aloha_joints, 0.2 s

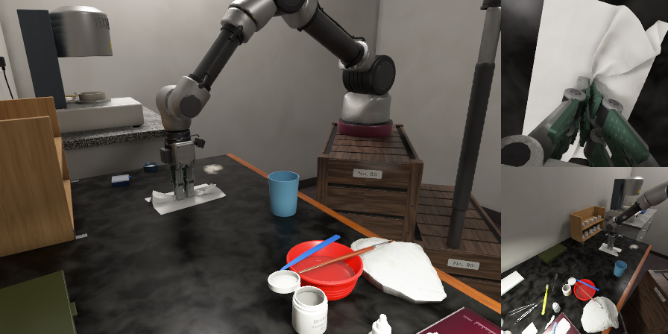R joints -49 53 85 1 42 -2, 728 364 18, -1 0 -100, -77 64 1, 2. Camera 286 1145 376, 29 -90 -31, -96 -30 -3
[-0.862, 0.929, 1.488, 0.018, 0.728, -0.034, 0.02]

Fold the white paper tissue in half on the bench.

[-0.828, 0.913, 1.456, 0.140, 0.787, -0.154, 0.04]
